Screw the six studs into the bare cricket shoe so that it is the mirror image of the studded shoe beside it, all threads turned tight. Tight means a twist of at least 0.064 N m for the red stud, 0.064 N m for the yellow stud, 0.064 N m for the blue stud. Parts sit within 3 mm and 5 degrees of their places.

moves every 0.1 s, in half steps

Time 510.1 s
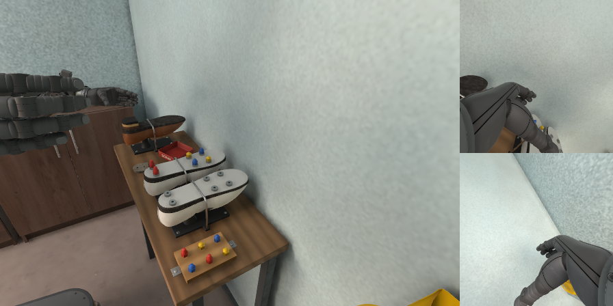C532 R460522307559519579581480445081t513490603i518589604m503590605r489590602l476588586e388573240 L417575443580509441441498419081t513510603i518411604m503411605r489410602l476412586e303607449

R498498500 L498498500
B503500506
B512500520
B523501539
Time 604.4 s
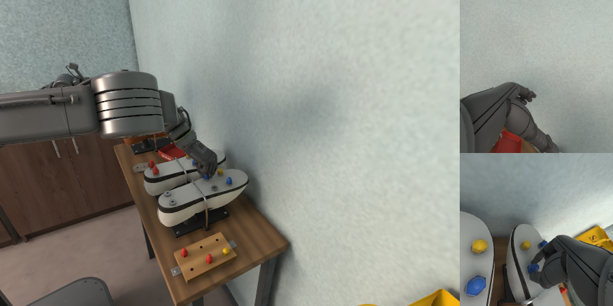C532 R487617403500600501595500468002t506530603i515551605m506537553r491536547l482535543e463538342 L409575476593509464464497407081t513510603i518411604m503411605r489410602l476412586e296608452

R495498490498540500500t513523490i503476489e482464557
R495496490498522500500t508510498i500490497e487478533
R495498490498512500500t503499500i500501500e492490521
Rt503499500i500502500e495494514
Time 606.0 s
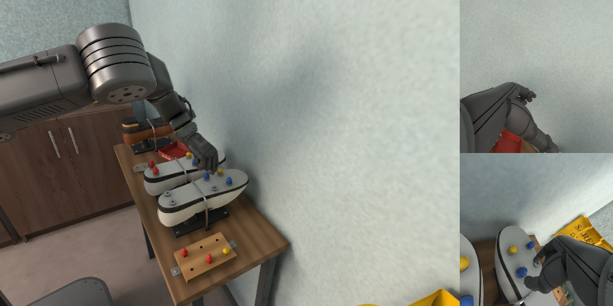C532 R488609399500600500591500458017t512519604i513560605m505536562r491534555l482532549e459524345 L409575476593509464464498407081t513510603i518411604m503411605r489410602l476412586e296607452

R539468383500412500500e512510294
R542490369500402500500e498558257
R545500363502396500500e473598247
R544516365502396498500e447614269
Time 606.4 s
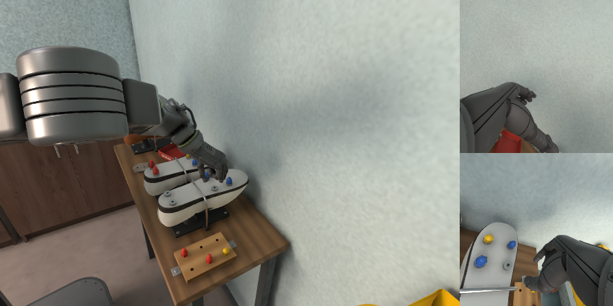C532 R494605380499600500600501507017t512519604i513560605m505536562r491534555l482532549e460529310 L409575475593509464464498407081t513510603i518411604m503411605r489410602l476412586e296607452

R542534369500394498500e431616306
R537564382500394498500e434594363
R532590402500394498500e454566420
R523610432502404496500e480544472
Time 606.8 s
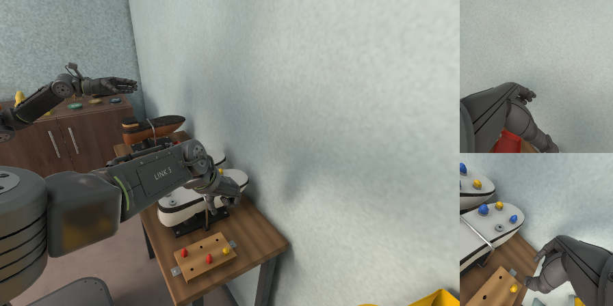C532 R500612363498600499583502556017t512519604i513560605m505536562r491534555l482532550e450545284 L409575475593509464464498407081t513510603i518411604m503411605r489410602l476412586e296607452

R517616459502418496500e505536508 Le502504500
R509600481502444494500
R505574492500466496500
R500544498
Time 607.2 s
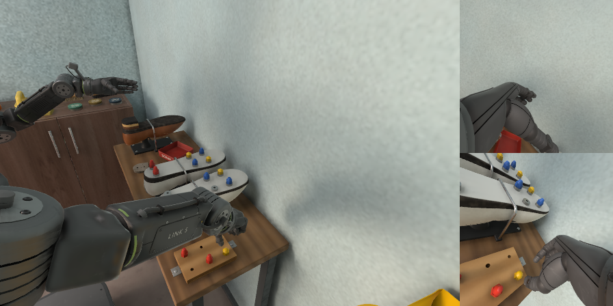C532 R503629356499600500552500585017t512519604i513560605m505536562r491534555l482532550e451550285 L409575475593509464464498407081t513510603i518411604m503411605r489410602l476412586e297608452

R498522500
hold
hold
hold
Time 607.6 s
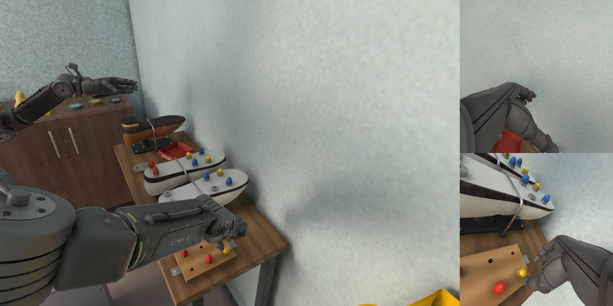C532 R503634356500600500549500587017t512519604i513560605m505536562r491534555l482532550e452551286 L409575475593509464464498407081t513510603i518411604m503411605r489410602l476412586e297608452

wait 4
R498498502
hold
hold
hold
R498512502500502500500
R498528502502504500500
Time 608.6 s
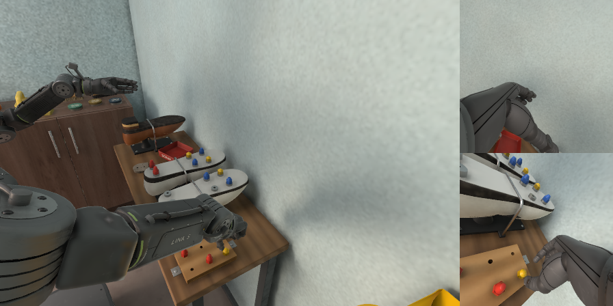C532 R503634356500600500549500587017t512519604i513560605m505536562r491534555l482532550e452551287 L409575475593509464464498407081t513510603i518411604m503411605r489410602l476412586e297608452

R498540502
R498542500t500502500i500498500
R498536500500502498500t500503500
R498528500t501507499i501494499m500500498r500500498l501501499
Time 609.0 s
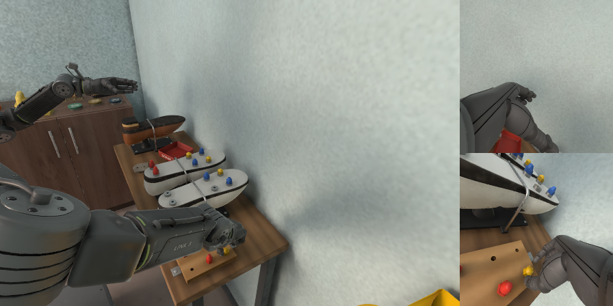C532 R503640357500600500550500587015t513520604i513559605m505536562r491534555l482532550e454554289 L409575475593509464464498407081t513510603i518411604m503411605r489410602l476412586e297608452

R498516500500500498500t500503500i500496500m500500501r500500501l501500501
R498508500500496500500t500503500i500496500m500500501r500500501
R496502500500494500500t499502501l500500501
R498498500500494500500i500496500
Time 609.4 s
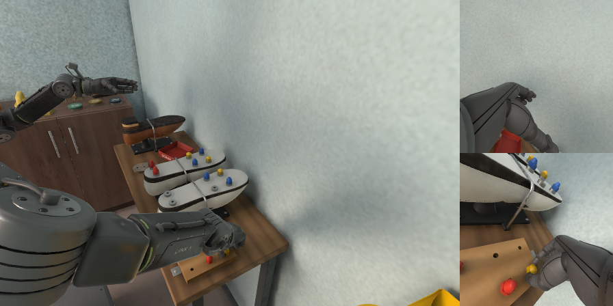C532 R503643357500600500550500587009t513524604i513555605m505536562r491534556l482532550e454555290 L409575475593509464464498407081t513510603i518411604m503411605r489410602l476412586e297608452

R498490500t500503500i500496500
R498478500500496500500t500504500i500496500
R498454500500494500500t501503499i500499499
R496430500498486500500t501507498i501494498m500500498r500500498l500500499
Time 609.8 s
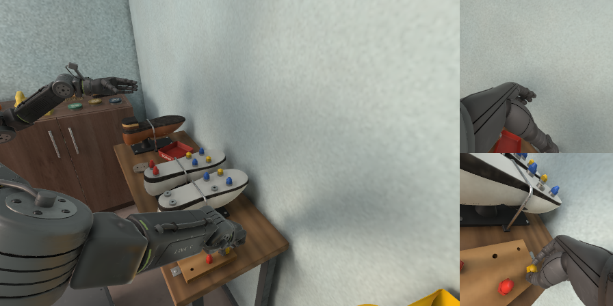C532 R503641357500600500547500588006t512526605i513552606m505536563r491534556l482533550e453554289 L409575475593509464464498407081t513510603i518411604m503411605r489410602l476412586e297608452

R498400498498466500500t501509497i501492497m500500497l501500498
R498374502500440500500r500500497
R493358514502422500500m500500497l501500498e502474498
R488356531502410500500m500500497r500500498l501500498
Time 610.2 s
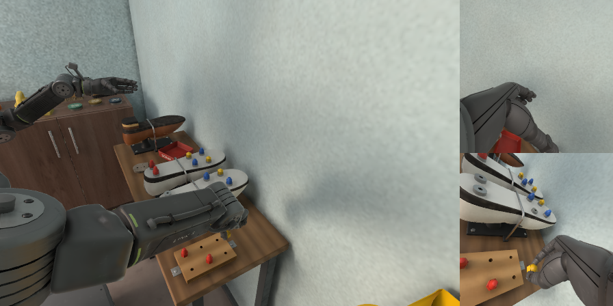C532 R503623357500600499523501597004t513527604i513552605m505536560r491534553l483533548e451551285 L409575475593509464464498407081t513510603i518411604m503411605r489410602l476412586e297608452

R479374563502406500500r500500498
R473398592500406500500m500500497r500500498l500500498
R465434620500406502500
R462464633500408502500m500500497r500500498l500500498e557496641
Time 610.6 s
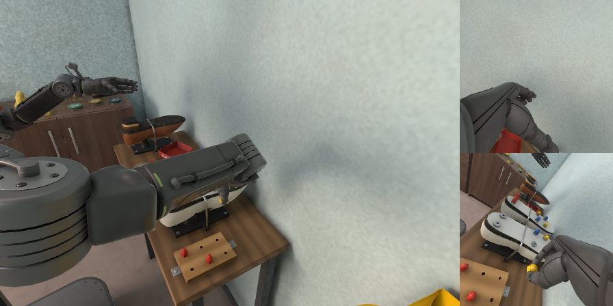C532 R500607366501600500479500598004t513527604i513552605m505537557r492534551l483533546e457547296 L409575475593509464464498407081t513510603i518411604m503411605r489410602l476412586e297608452

R462492631500420502500e547500644
R465510620500436500500
R474522584500460500500t500508498i501492498m500501498r500501498l500501499
R482526549
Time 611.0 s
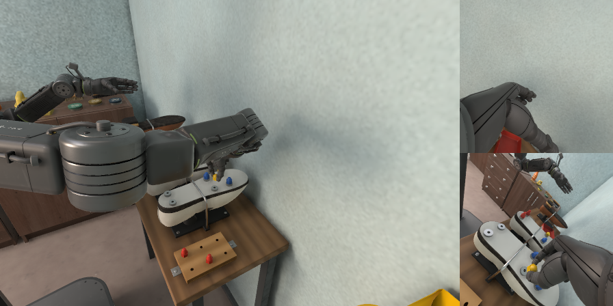C532 R494606388500600500438500578005t513527604i513552605m505537554r492534549l482533544e464548317 L409575476593509464464498407081t513510603i518411604m503411605r489410602l476412586e297608452

R491520519
R496512506
R498504500502500498500
Rr500501499l500501499
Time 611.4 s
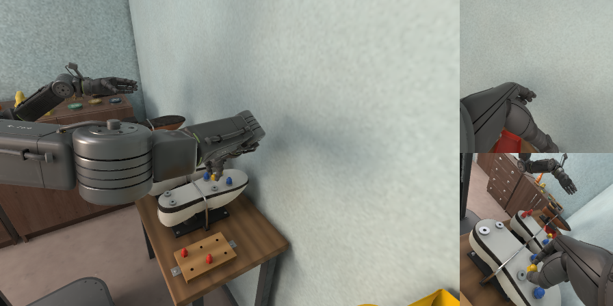C532 R494609391500600500436500576005t512527604i513552605m505538553r492535548l482534544e464550320 L409575475593509464464498407081t513510603i518411604m503411605r489410602l476412586e296608452

R498500500
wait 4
R498498498
hold
hold
R498514498t501510497i502490496
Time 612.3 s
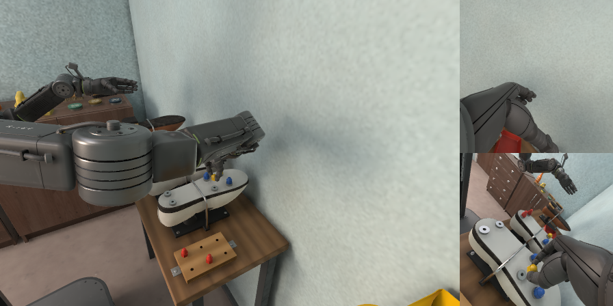C532 R494609391500600500436500576005t512527604i513552605m505538553r492536547l482535543e464550320 L409575475593509464464498407081t513510603i518411604m503411605r489410602l476412586e296608452

R498526498i502489496
R498534498t501511496i502488496
R498532498i501489497
R498526498
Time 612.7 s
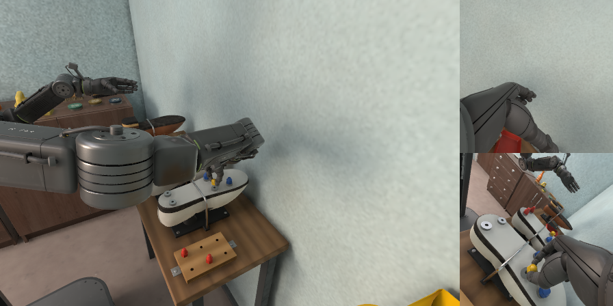C532 R494613391500600500435500576005t512527604i514551605m505538553r492536547l482535543e464552320 L409575475593509464464498407081t513510603i518411604m503411605r489410602l476412586e296608452

R498520498
R498512498500506500500
R498504500500518500500
R498500500498558500500e494484453
